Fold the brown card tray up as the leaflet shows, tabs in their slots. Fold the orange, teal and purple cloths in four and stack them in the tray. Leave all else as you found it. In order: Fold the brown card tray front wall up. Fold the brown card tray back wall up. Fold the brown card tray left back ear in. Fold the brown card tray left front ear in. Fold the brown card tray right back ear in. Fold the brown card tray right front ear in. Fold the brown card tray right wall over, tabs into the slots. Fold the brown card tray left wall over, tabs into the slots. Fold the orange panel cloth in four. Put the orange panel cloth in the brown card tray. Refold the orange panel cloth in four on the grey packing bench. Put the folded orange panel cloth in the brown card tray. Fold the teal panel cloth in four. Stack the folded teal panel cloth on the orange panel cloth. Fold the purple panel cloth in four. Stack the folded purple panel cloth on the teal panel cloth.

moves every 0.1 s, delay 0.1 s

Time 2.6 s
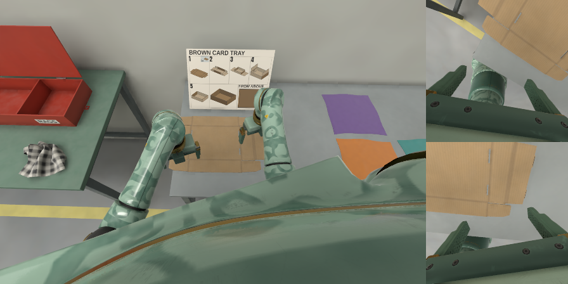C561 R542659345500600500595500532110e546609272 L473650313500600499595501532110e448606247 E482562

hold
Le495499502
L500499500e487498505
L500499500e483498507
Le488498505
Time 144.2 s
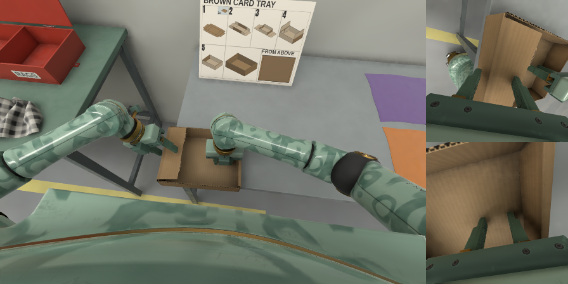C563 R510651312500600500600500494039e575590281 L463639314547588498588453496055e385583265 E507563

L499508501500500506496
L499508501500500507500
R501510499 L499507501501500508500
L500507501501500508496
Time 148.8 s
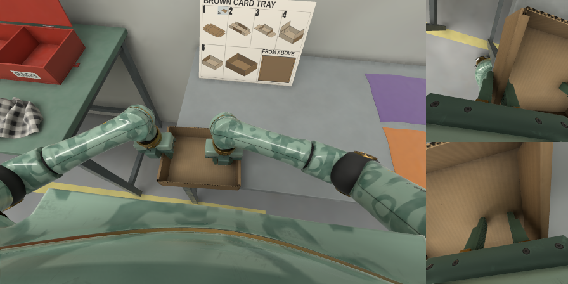C563 R509651312500600500600500494039e575590281 L460650314514599499599486496015e395589272 E507563

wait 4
L501500500500499499510
L501500500500499500506
L501501500500500502503
L501501500500500506500
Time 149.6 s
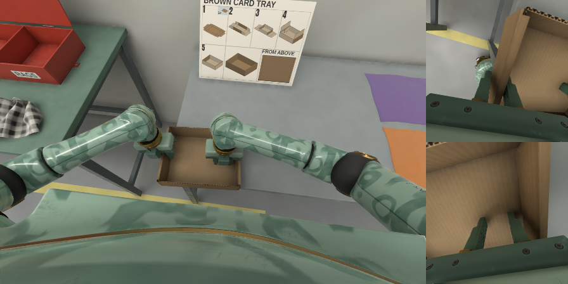C563 R509652312500600500600500494039e575590281 L460650314512599499599488496021e395589272 E507563

L501501499501500508500
L501502499501500508500
L501503500500500506500
L500503501500500503500
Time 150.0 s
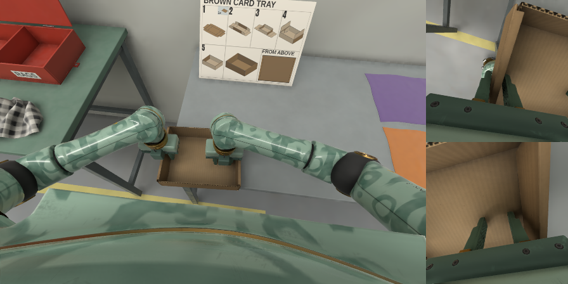C563 R509652312500600500600500494040e575590281 L461651314501600500600499496022e399590275 E507563

L499502500500500501494
hold
L498500499500500500492
L498500500500500500492
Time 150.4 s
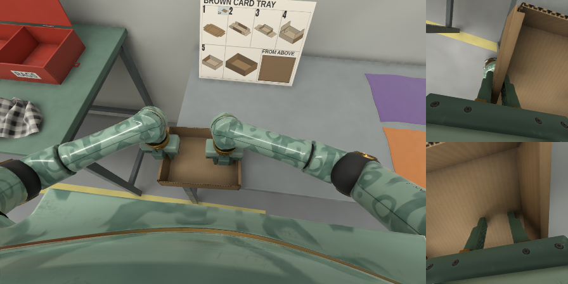C563 R509652312500600500600500494039e575590281 L460652314500600499600500496015e400591275 E507563

L498500500500500501493
L499500500500500501494
L499500500500500501494
L500500499500500501495
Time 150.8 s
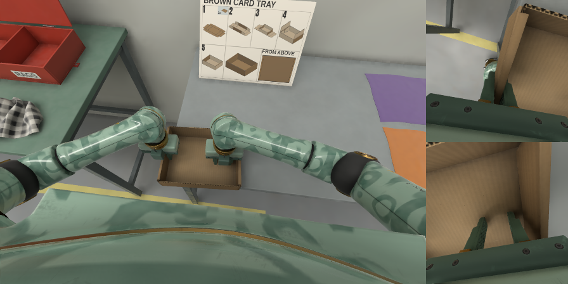C563 R509652312500600500600500494039e575590281 L460652314500600500600500496010e399590275 E507563

L500500499500500501495
L500500500500500500495
L500500500
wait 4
L500500500500500500504
L500503500500500502500
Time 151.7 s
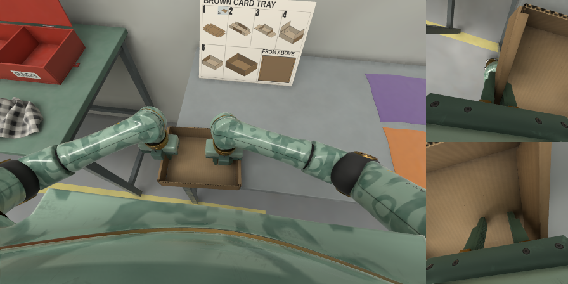C563 R509652312500600500600500494040e575590281 L459652314499600500600501496009e399590275 E507563

L500506499
L500508499
hold
L499508499
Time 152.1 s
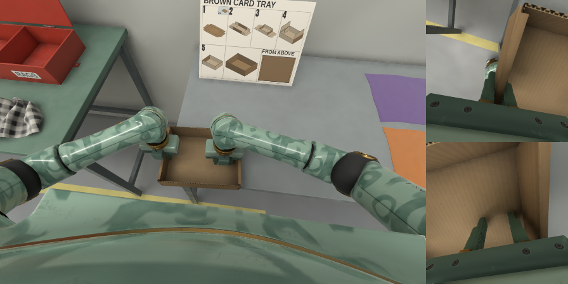C563 R509652312500600500600500494039e575590281 L459652314498600500600502496010e400591276 E507563

hold
L499508499
L500508499
L500508499
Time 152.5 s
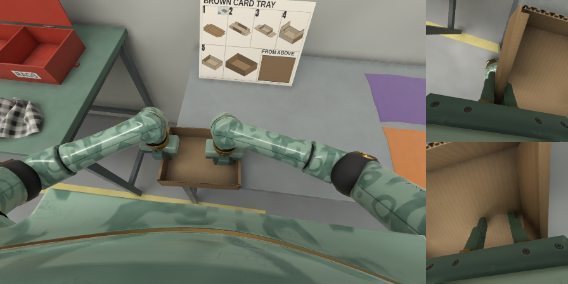C563 R509652312500600500600500494039e575590281 L459653314498600500600502496010e400591276 E507563

L500508499499499501500
L499508499
L499508499
L499508499
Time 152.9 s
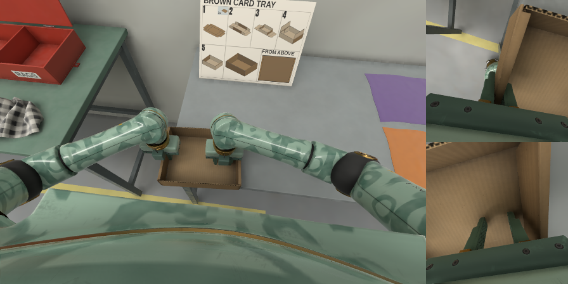C563 R509652312500600500600500494039e575590281 L459653314498600500600502496010e400591276 E507563

L499508499
L499508499
L499509499
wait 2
R500485500 L499507499
R500470500 L499505499
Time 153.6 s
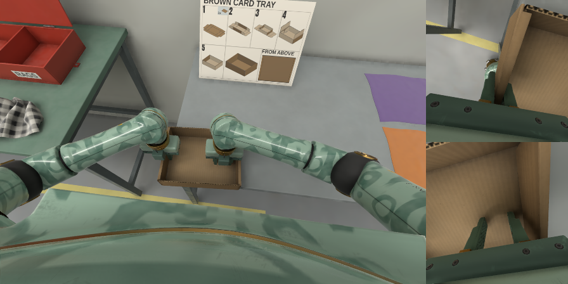C563 R509652312500600500600500494039e575590281 L459654314498600500600502496009e400591276 E507563

R500465501 L499504499
R501467501499499499500 L499503499
R504468502499494499500 L499502499
R506468504499489500503 L499501499
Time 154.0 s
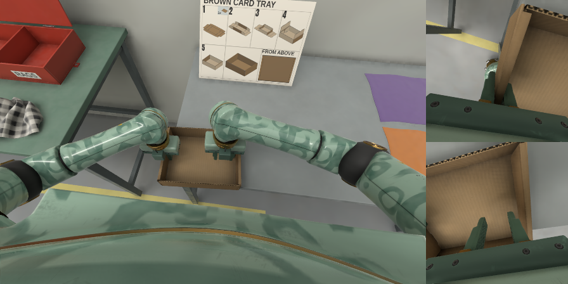C563 R509638312500600500600500495039e577585286 L459653314498600500600502496009e400591275 E507563

R509473505499486500500
R511480505499485500500 L499499499
R512489505500485500500 L500497501
R513496505500484500500 L500495503
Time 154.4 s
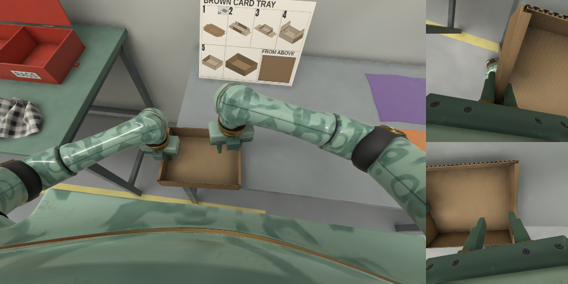C563 R513626314500600500599500514042e581579290 L459653314498600500600502496009e400591275 E507563

R515500504500483500500e509502494 L501493505
R516501504500483500503e510503493 L501492508
R517500504500483500500e512502494 L501493509
R518500503499483500500e512501494 L502494510
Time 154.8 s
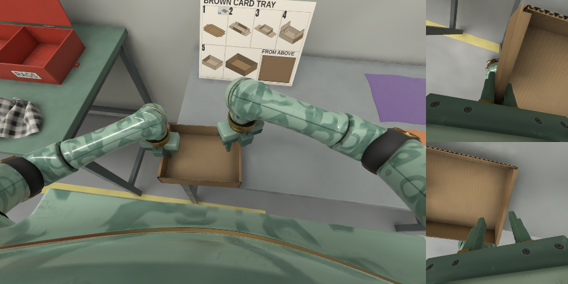C563 R519626316500600500592500538046e586579288 L460651316497600499600503496009e401590277 E507563

R520501504500483500500 L502495510500501500500
R521501504500483500500 L501497509500502500500
R522501503500483500500 L501498510
R524502503500483500503 L501498511501501499500
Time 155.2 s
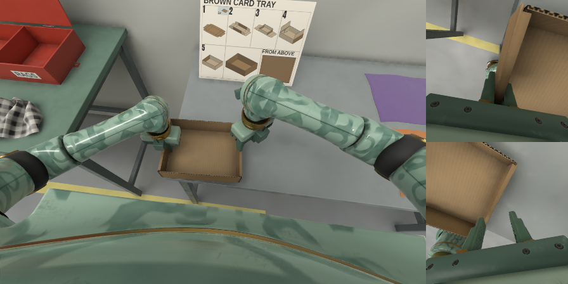C563 R528626318500600500579500561045e592579285 L460649320496600499600504495009e403590280 E507563

R525502504500483500500 L502499511501502499500
R526502504500483500500 L502499512
R528503503500483500500 L502498513500501500500
R529504503500483500500 L502499513500502500500
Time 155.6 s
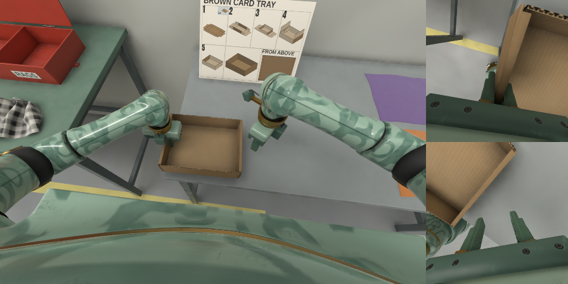C563 R539627320500600500560500580048e600579280 L461649326497600500600503493009e405589283 E507563

R530504503500483500500e516502484 L502499513
R529504503500485500500 L501499513500501500500
R519503501500491500500 L501499508
hold
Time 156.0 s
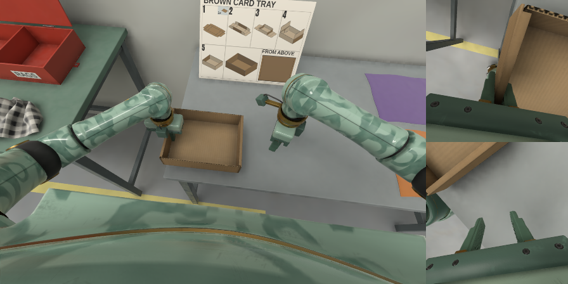C563 R552628321500600500539500592048e607579274 L461648332497600500600503491009e408589286 E507563

R500499500500499500500
R499499500
hold
hold
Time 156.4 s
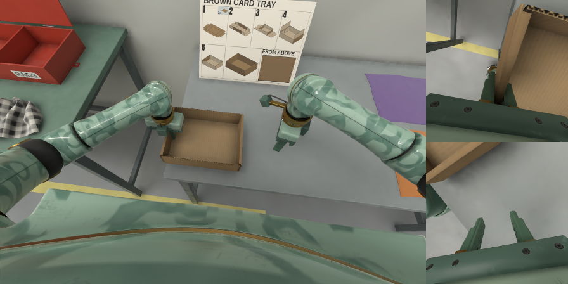C563 R553628321500600500536500593048e608578273 L461648332497600500600503491009e408589286 E507563

B500497500
B500491500
B500484500
B500478500
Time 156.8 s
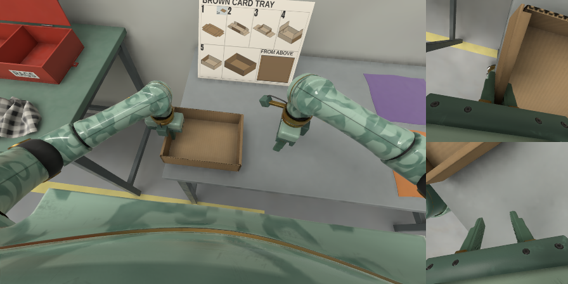C563 R554628321500600500536500593048e607579273 L462648332497600500600503491009e408589286 E507563

B500473500
B501467500
B501462500
B500457500
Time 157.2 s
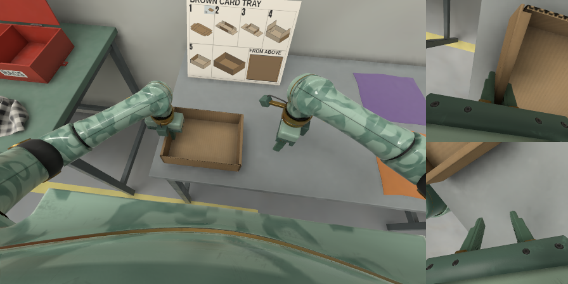C563 R554628321500600500536500593048e606579273 L462648332497600500600503491009e406589286 E507563

B500452500
B501448500
B501445500
B500443500
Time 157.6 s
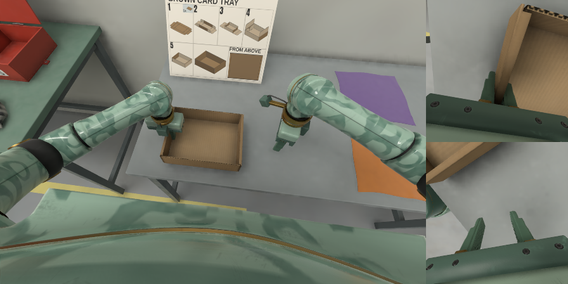C563 R553628321500600500536500593048e605579274 L461648332497600500600503491009e405589287 E507563

B500441500
B501440500
B501439500
B501439500
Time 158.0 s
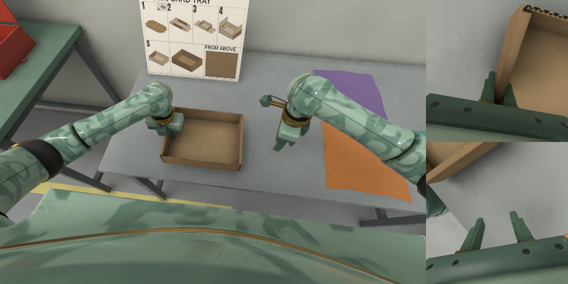C563 R553628322500600500536500593048e604579274 L461648332497600500599503491009e405589287 E507563

B500440500
B500442499
B501444499
B501447500
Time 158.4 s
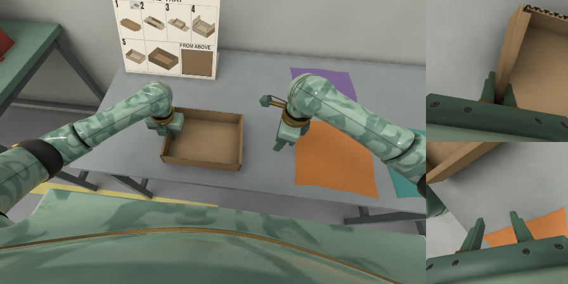C563 R553628322500600500536500593048e605579274 L461648332496600500599504491009e405589287 E507563

B500451500
B500455500
B501459500
B501464500
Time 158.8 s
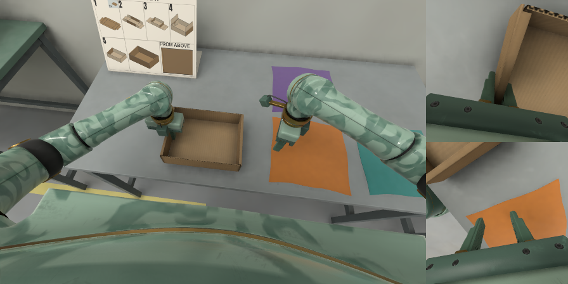C563 R553628322500600500536500593048e605579274 L461648332496600500599504491009e406589287 E507563

B500470500
B500476500
B500482500
L499500500 B500488500
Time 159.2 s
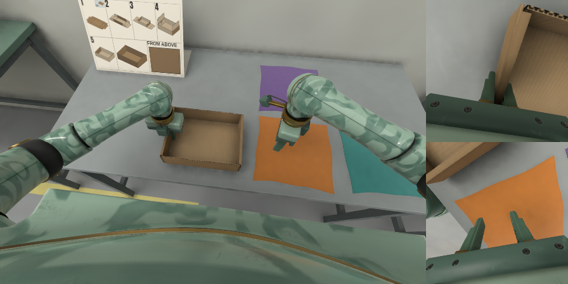C563 R553629322500600500536500593048e606579273 L461648332496600500599504491009e407589287 E507563

hold
hold
hold
hold
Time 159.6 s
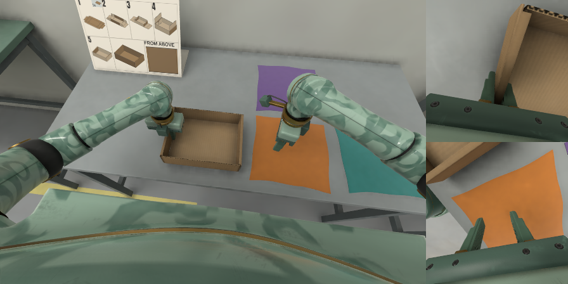C563 R553628321500600500536500593048e608579273 L461648332497600500600503491009e408589286 E507563

hold
hold
hold
L496501500500500499500
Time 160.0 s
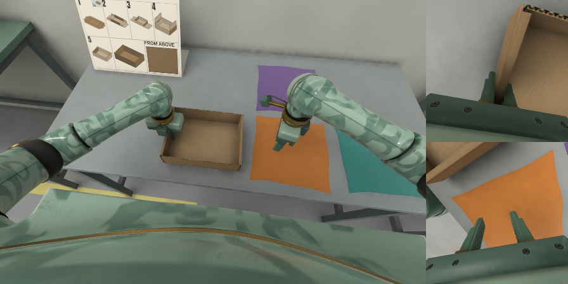C563 R553629321500600500536500593048e608579273 L461648332497600500600503491009e408589286 E507563

L493503501
L492504501500500499500
L493504500500500498500
L494504500
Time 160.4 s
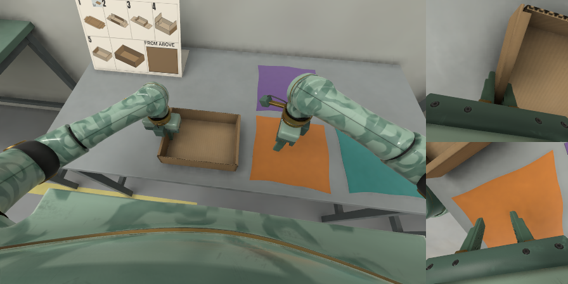C563 R553629321500600500536500593048e608579273 L459650333498600500600502490009e406589285 E507563

L495504500501499499500
L497504500
L499504500500500499500
L499503500
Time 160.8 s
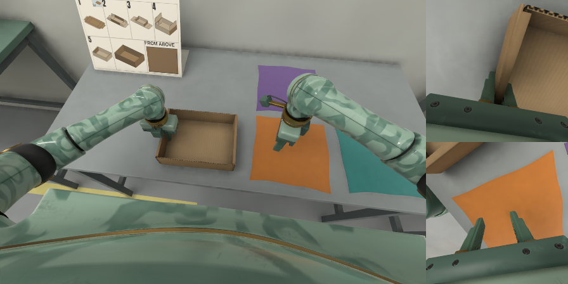C563 R553629321500600500536500593048e608579273 L457652333499600500600501491009e405589284 E507563

L499503500
hold
hold
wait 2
L500501499
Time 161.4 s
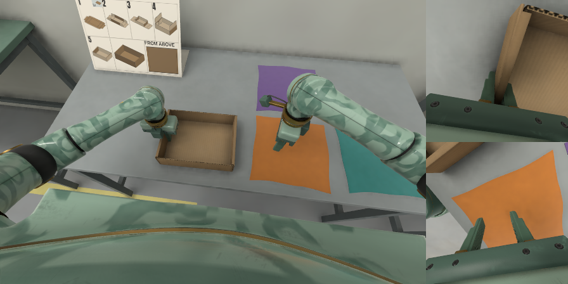C563 R553629321500600500536500593048e608579273 L456653333499600500600501491009e405589283 E507563

L500503500
L500503500
L500499499
hold
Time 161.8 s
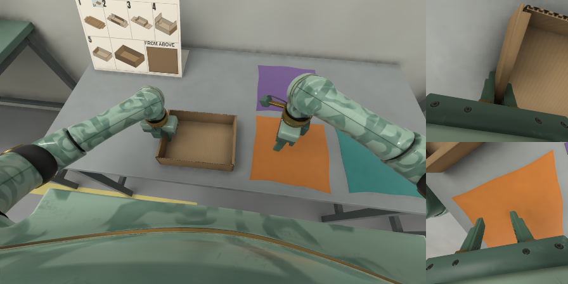C563 R553629322500600500536500593048e608579273 L456654333500600500600500491009e405589283 E507563

hold
hold
hold
hold
L500500500500500500515
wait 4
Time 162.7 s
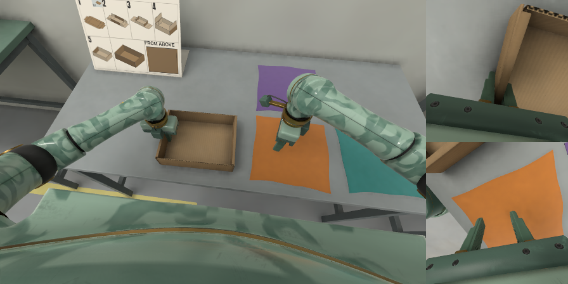C563 R553629321500600500536500593048e608579273 L456653333500600500600500491009e405589283 E507563

L500499500
hold
hold
L500500500500500500518
hold
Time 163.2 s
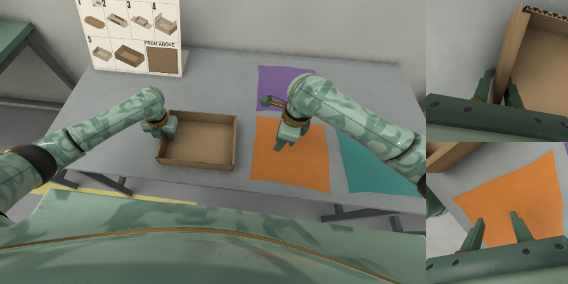C563 R553629321500600500536500593048e608579273 L457653333500600500600500491024e405589283 E507563

hold
hold
L500495499
L500485499
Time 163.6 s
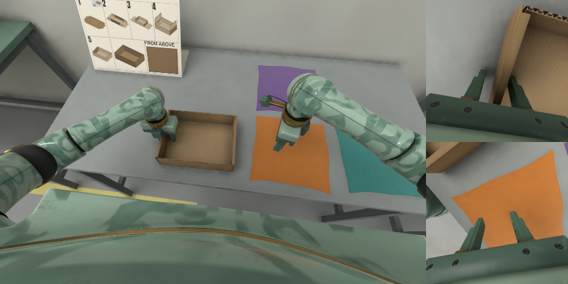C563 R553629321500600500536500593048e608579273 L457653333500600500600500491042e405589283 E507563

L500473500
L500463500
L500460499
L500465499
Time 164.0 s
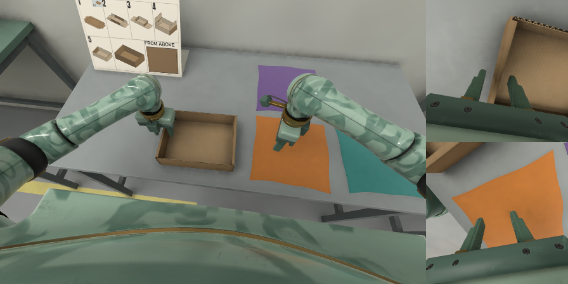C563 R553629321500600500536500593048e608579273 L457640333500600501600500491042e402586285 E507563

L500475500500503501503
L501486500500510501500
L501494499499515500500
L502496499499516500500
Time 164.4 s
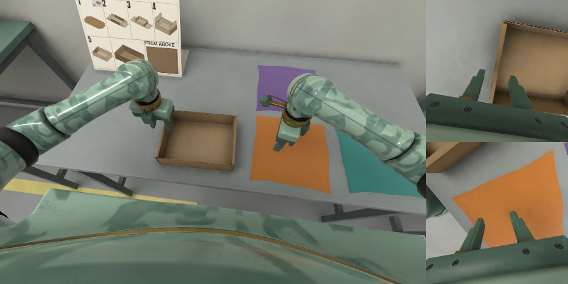C563 R553629321500600500536500593048e608579273 L457631333499600501598501481045e400581289 E507563

L503496500500516500500
L505496499500516500500
L505497499500516500500
L506497500500516500500e505503501
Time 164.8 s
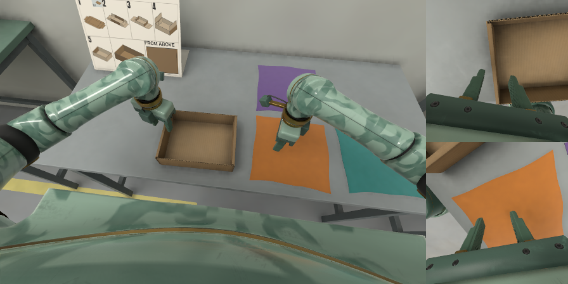C563 R553629321500600500536500593048e608579273 L458630333499600500591501458045e400580290 E507563

L507497500500517500500e507504502
L508497499500517500500
L508497499500516500500
L509497499500516500500
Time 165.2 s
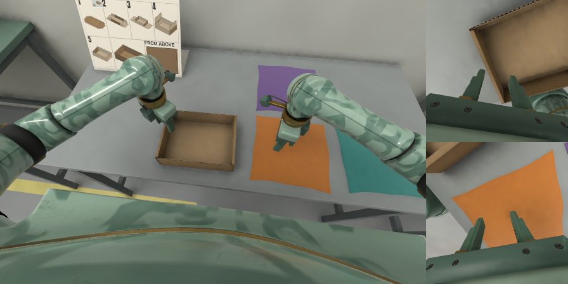C563 R553628321500600500536500593048e608579273 L461629333500600500577500436045e403581291 E507563

L510498499500516500503
L511498499500516500500
L512498499500516500500
L512499498501516500500
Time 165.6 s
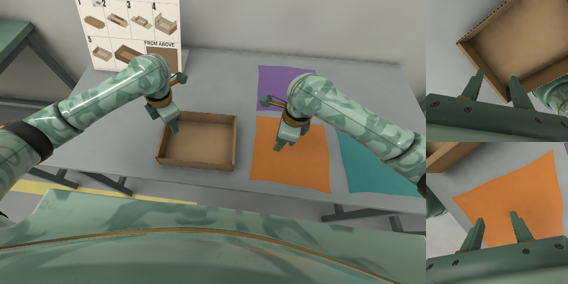C563 R553628321500600500536500593048e608578273 L466628332500600500559500419048e406581293 E507563

L512499499501516501500
L514498499500516500500e513504504
L515498499500516500500e513505503
L515499498500516500500
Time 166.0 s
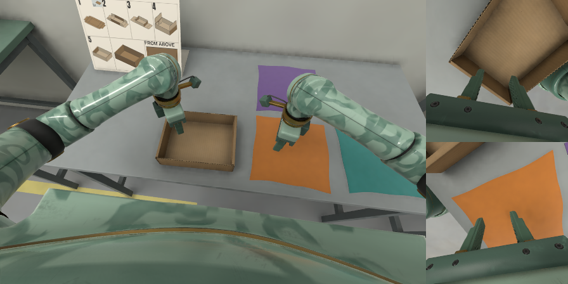C563 R553628321500600500536500593048e608578273 L472627332500600500537500407048e410582295 E507563

L515499499500516500500
L515500499500516500500
L512500499500513500500
L507499499
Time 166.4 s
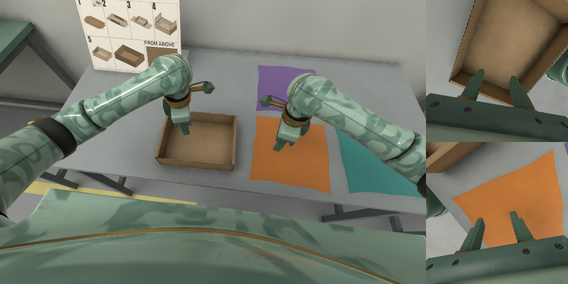C563 R553628321500600500536500593048e608578273 L478627332500600500514500401048e416584297 E507563

L502499499501502500500
hold
hold
hold
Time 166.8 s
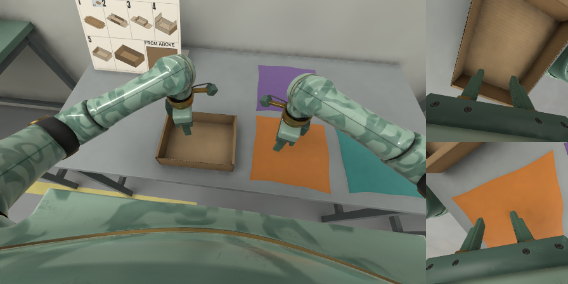C563 R553628321500600500536500593048e608578273 L479627332500600501510501401048e417584297 E507563

hold
B500495500
B501486500
B501476500
B501466500
